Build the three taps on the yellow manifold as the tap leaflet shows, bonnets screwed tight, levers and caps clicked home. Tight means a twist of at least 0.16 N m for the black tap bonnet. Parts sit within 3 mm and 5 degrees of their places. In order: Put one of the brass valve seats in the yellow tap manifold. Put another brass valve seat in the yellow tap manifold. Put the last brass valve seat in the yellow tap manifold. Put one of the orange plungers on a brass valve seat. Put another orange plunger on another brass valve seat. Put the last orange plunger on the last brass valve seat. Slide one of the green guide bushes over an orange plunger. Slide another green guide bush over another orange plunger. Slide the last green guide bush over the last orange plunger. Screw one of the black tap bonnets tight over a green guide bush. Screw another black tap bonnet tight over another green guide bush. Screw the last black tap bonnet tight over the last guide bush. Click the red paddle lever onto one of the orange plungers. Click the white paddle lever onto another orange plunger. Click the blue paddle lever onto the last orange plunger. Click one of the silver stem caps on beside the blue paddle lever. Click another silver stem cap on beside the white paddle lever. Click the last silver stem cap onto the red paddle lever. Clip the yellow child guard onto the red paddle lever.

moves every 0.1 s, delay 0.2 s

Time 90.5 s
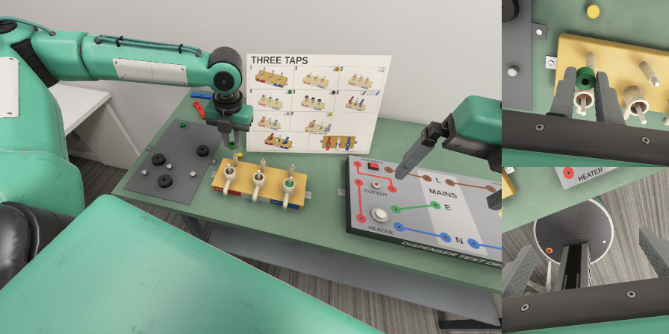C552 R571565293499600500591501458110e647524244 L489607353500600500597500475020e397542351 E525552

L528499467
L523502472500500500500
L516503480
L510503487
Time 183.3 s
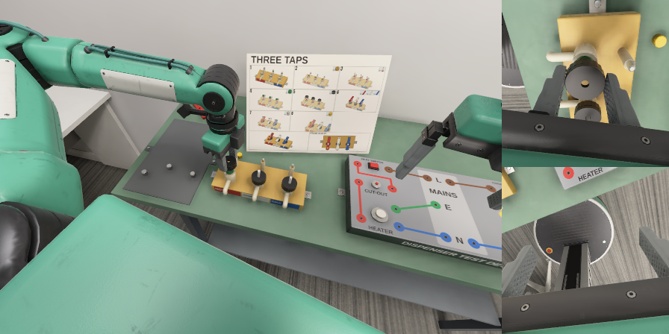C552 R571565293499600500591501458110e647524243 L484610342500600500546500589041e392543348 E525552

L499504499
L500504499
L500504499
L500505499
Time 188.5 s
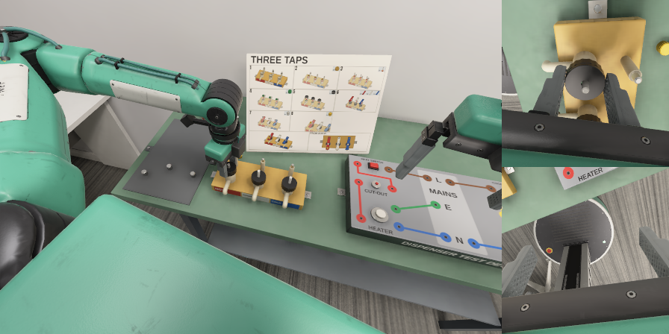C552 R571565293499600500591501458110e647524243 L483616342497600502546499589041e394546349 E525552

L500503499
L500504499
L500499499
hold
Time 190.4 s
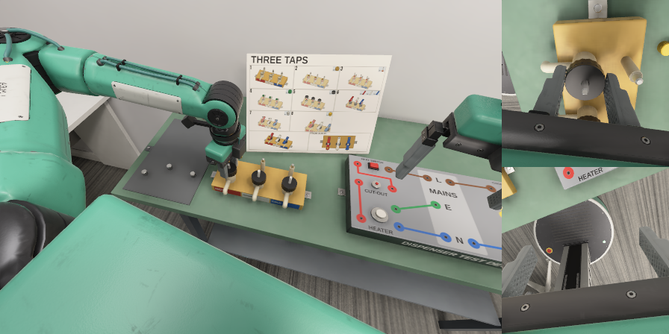C552 R571565293499600500591501458110e647524243 L484618342497600502546499589041e394547350 E525552

hold
hold
L500499499500500500510
hold
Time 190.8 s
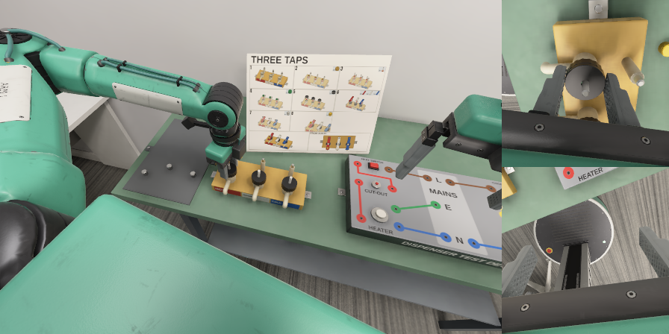C552 R571565293499600500591501458110e647524244 L484618342497600502546499589041e394547350 E525552

hold
hold
L500499499500500499500
L500500499499500498500
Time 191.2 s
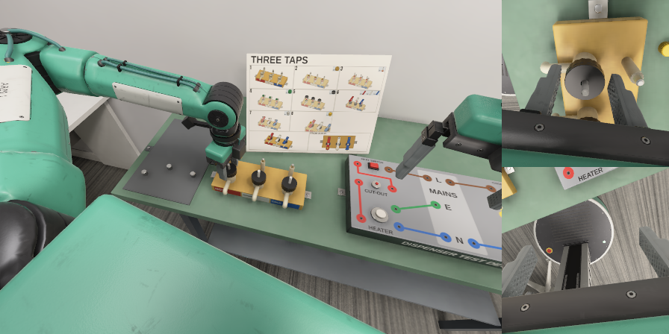C552 R571565293499600500591501458110e647524243 L484618342497600502546500589051e394547350 E525552

L500500499498500497487
L500500499
hold
hold
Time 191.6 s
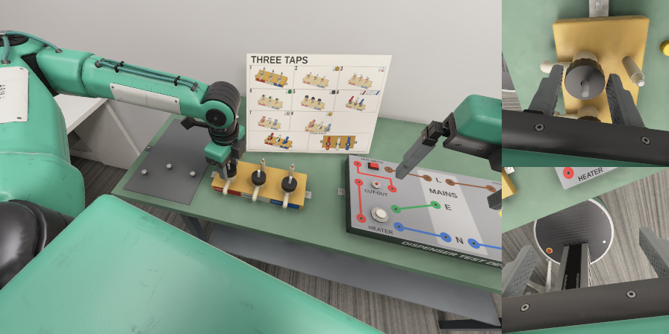C552 R571565293499600500591501458110e647524244 L484618342500600500546500589041e392547349 E525552

L500499499500501500500
L500500499500503500495
L500500499500510500500
L500500499500520500500
L500500499500532500500
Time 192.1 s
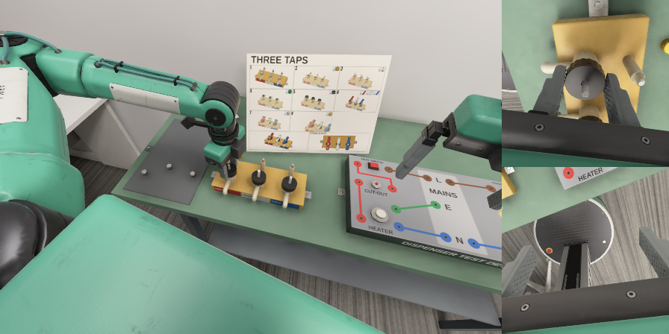C552 R571565293499600500591501458110e647524244 L484618342500600500552500585041e392548349 E525552

L500500499500545500500e502497501
L500500499500554500500
L500500499500557500500
L500500498500558500500e501499501
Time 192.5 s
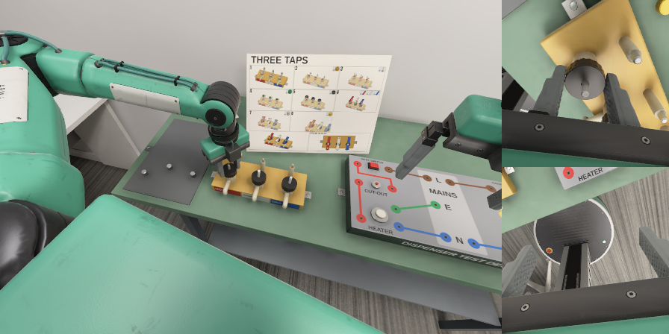C552 R571565293499600500591501458110e647524244 L484618342500600500592500539041e393547349 E525552

L500500498500558500500
L500500498500557500500
L499500498499557500500e501498500
L499500499499558500500
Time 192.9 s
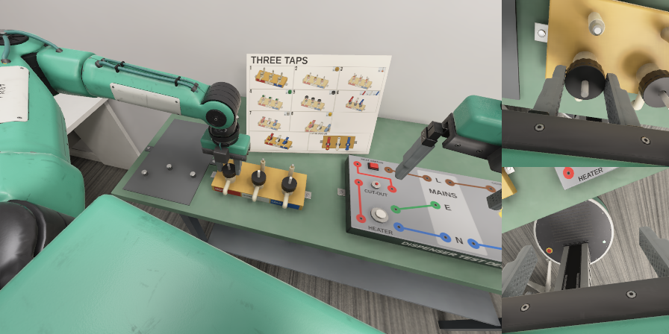C552 R571565293499600500591501458110e647524243 L484618342500600501590500456041e393547349 E525552

L499500499500558500500
L499500499500558500500e501499501
L499500499499557500500
L499500499500558500500
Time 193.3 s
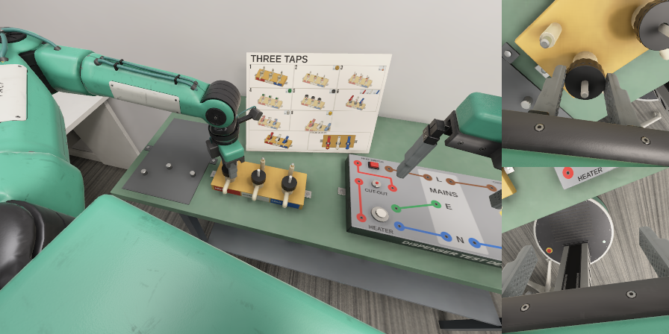C552 R571564293499600500591501458110e647524244 L484618342500600500525500403041e393546349 E525552

L499500499500558500500e499499500
L498500500500558500500
L499500500500557500500e501499501
L499500500500557500500
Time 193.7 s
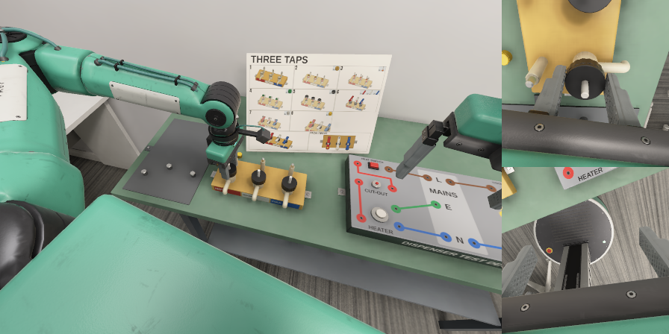C552 R571564293499600500591501458110e647524244 L484618342500600500443500418041e393545349 E525552

L499500500500558500500e503497501
L499500500500558500500
L499500500500558500500
L499500500500558500500e502498501
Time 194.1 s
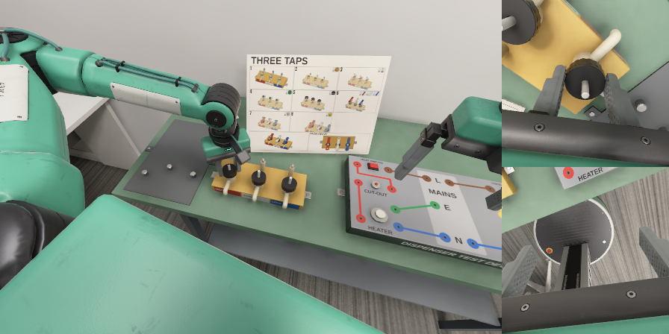C552 R571565293499600500591501458110e647524244 L484619342500600500401500489041e393546349 E525552

L499500500500558500500
L500500500500557500500
L500500500500557499500e502499500
L500500500500554499500
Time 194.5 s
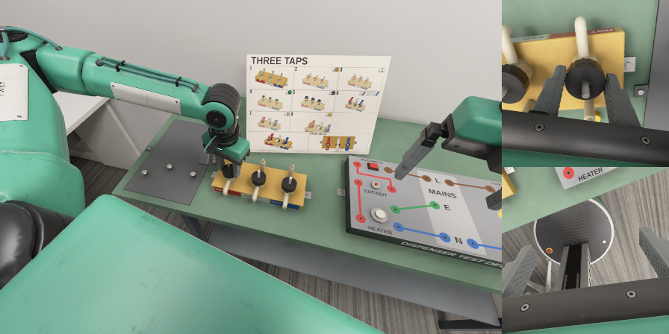C552 R571565294499600500591501458110e647524244 L484619342500600500426500567041e393546349 E525552

L500500500500544499500
L500500500500526500510
L500500500500499500500
L500499499500473499500
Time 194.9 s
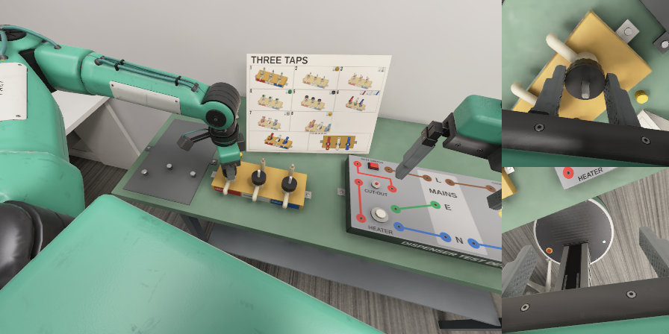C552 R571565293499600500591501458110e647524244 L484619342500600500480500598047e393545349 E525552

L500499499500454499500e499499499
L500499499500445500500
L500499499500442501500
L500499499500442501500e503500502
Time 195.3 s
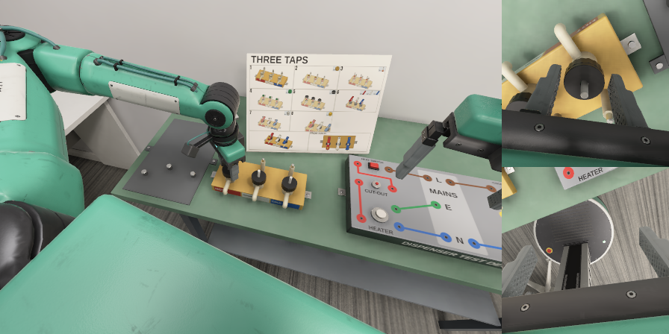C552 R571564293499600500591501458110e647524243 L484618342500600500429500570051e393545349 E525552

L500499499500442500500
L500499499501442500500
L500500498501442500500e503501501
L500499499500442500500
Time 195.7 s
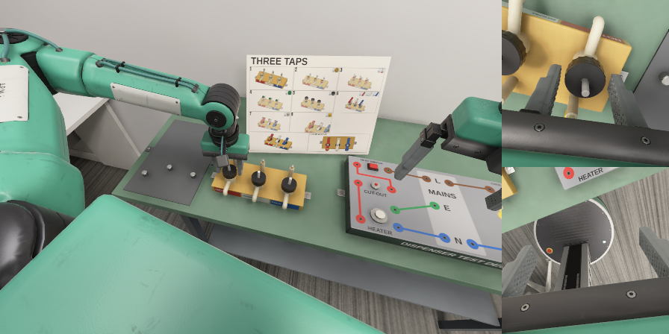C552 R571565293499600500591501458110e647524244 L484619342500600500400500491051e393547349 E525552

L500499499500441500500
L500500499500441501500e501500501
L500499499500442500500
L500498499500442500500
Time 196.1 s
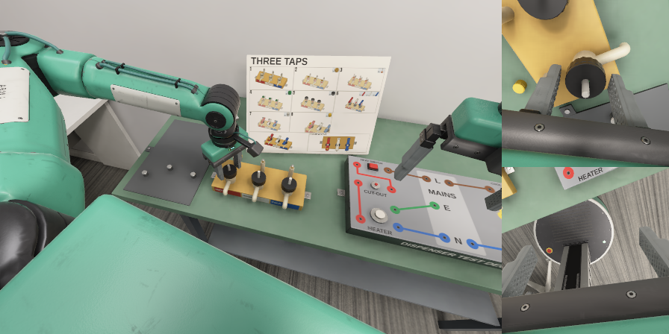C552 R571565293499600500591501458110e647524243 L484619342500600500442500418051e393546349 E525552

L500498499500442500500e501499501
L499500499500441501500
L500500499500441500500
L500500499500441500500e500501500
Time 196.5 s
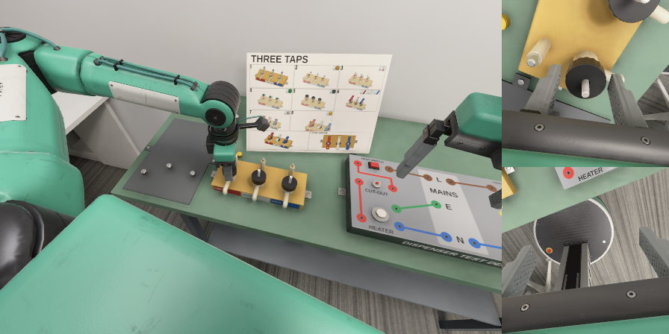C552 R571564293499600500591501458110e647524243 L484618342500600500525500403051e393546349 E525552

L500499499500442500500
L500498499500442500500
L500499499500442500500e501500501
L500500499500441501500
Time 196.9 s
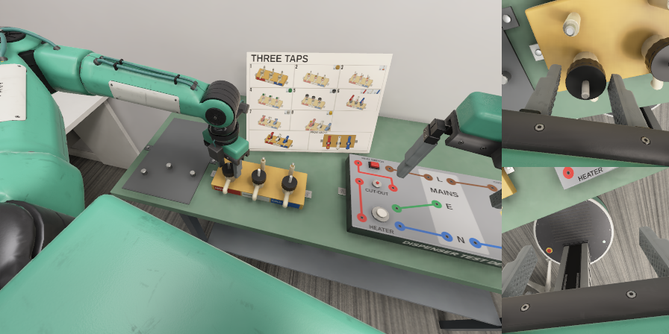C552 R571564293499600500591501458110e647523243 L484618342500600500590500456051e392546349 E525552

L500500499500442501500
L500499499500442500500e500502500
L500499499501442500500
L499499499501446500500
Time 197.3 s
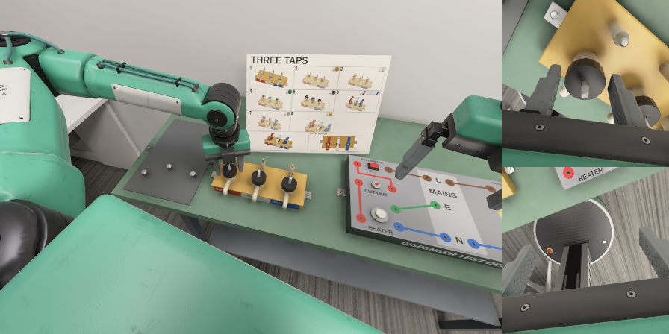C552 R571565293499600500591501458110e647524243 L484619342500600500591500540051e393548349 E525552

L499499499500455500500e501500500
L500499499500469500500
L501499499500484500500
hold
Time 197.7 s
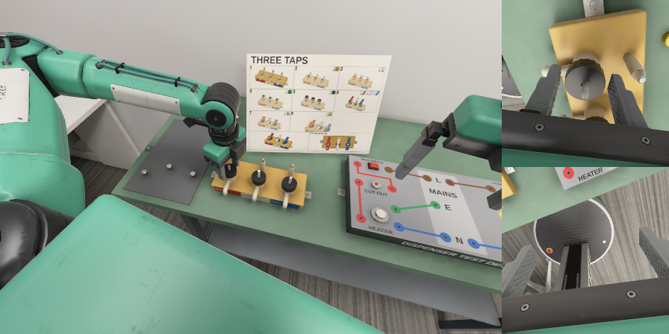C552 R571565293499600500591501458110e647524244 L484619342500600500547500588051e393548349 E525552

hold
L499499499500514500486
L499499499500529500500
L500500499501543499500e501499500
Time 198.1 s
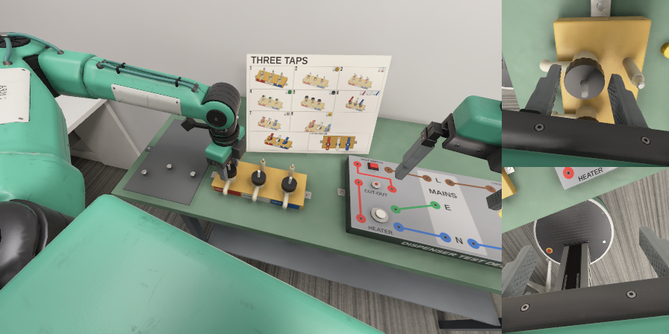C552 R571565293499600500591501458110e647524243 L484619342500600499550501586041e393548349 E525552

L500500499500553499500
L500499499500558500496
L500499499500558500500e502498501
L500499499500558500500
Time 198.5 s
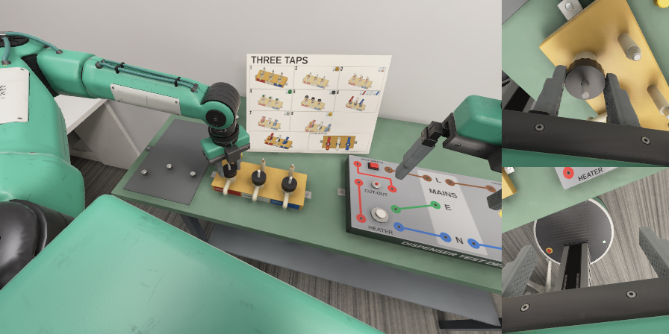C552 R571565293499600500591501458110e647524243 L484619342500600500595500531041e392548349 E525552

L500499499500559500500
L499499499500559500500e501498500
L499499499500559500500
L499499499500558500500
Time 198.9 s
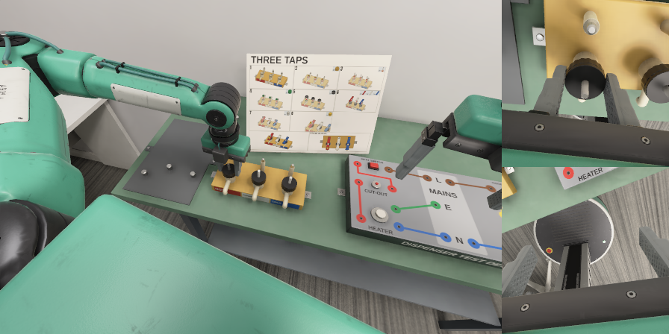C552 R571564293499600500591501458110e647524243 L484618342500600500585500447040e393546349 E525552

L499499499500558500500e501498501
L499499499500558500500
L499499499500559500500e502497501
L499499499500559500500
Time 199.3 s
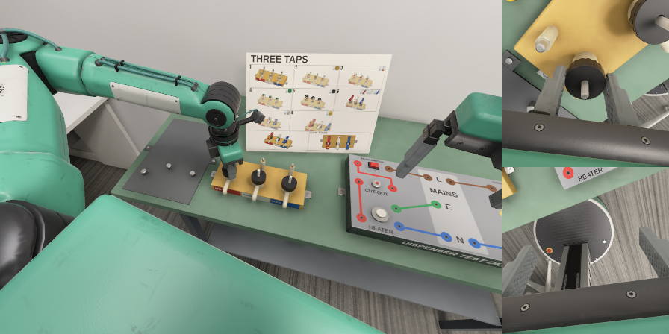C552 R571564293499600500591501458110e647524243 L484619342500600500515500401040e393547349 E525552

L499499499500559500500
L499499500500559500500e501498500
L499499500500558500500
L499499500500558500500
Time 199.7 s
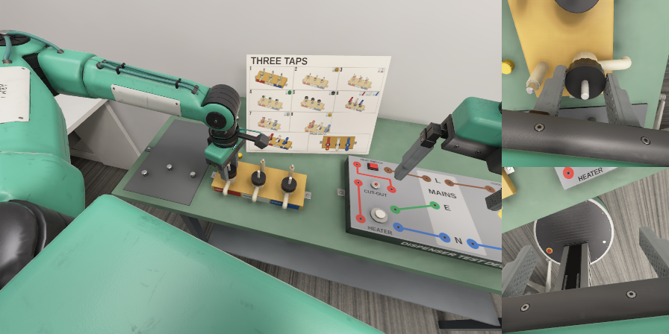C552 R571565293499600500591501458110e647524243 L484619342500600500434500425041e393546349 E525552

L499499500500558500500e503498501
L499499500500559500500
L499499500500559500500
L499499500500558500500e501498500
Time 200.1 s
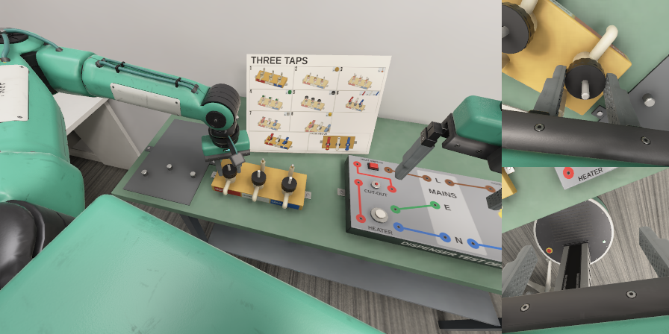C552 R571565293499600500591501458110e647524244 L484620342500600500400500502040e393547349 E525552

L500499500500558500500
L500499500500558500500
L500499500500557499500e500498500
L500499500500548499500
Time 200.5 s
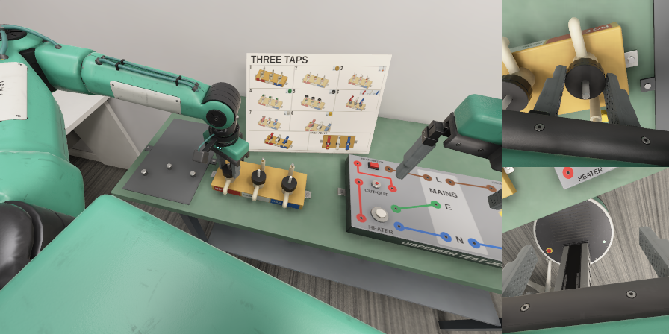C552 R571564293499600500591501458110e647524244 L484619342500600500437500578040e393545349 E525552

L500499500500533499510
L500499500500507500500
L500499499500480500500
L500499498500459500500e501499501
